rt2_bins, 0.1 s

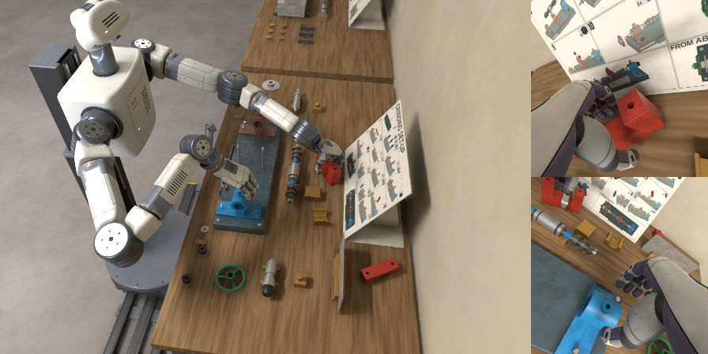R 487 -203 154, -1 8 -100, 100 1 -1, 59, tips 15 10 125, 21 84 125, 4 84 126, -12 84 121, -28 86 109. L 766 39 35, 0 0 -100, -85 -52 0, 60, tips 15 -10 125, 21 -84 126, 4 -85 125, -12 -85 121, -28 -87 109. Base. Camera 689 -1043 1145, -9 67 -74, 99 14 0

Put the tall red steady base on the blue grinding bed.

0 128 128 128 128 128 128 99 128 128 128 128 128 128 128 128 128 128 128 128 128 128 128 128 128 128 128 128 128 142 130 116 128 128 139 128 128 137 128 128 128 128 128 128 128 128 128 128
